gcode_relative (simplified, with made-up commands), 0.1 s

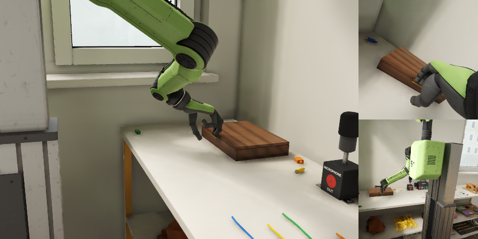R 253 -589 800, -3 -25 -97, -4 -97 25, 39, tips 15 20 124, 24 74 125, 6 74 125, -10 40 66. Base. Camera -834 -146 1154, 92 -29 -25, -30 -95 2

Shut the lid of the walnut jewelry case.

G91 G1 X0.6 Y6.6 Z9.3 A-0.6 B0.0 C0.0 S33.2
M100 (thumb) 0.0 -4.2 0.0
M100 (index) 0.0 4.0 0.0
M100 (middle) 0.0 4.1 -0.2
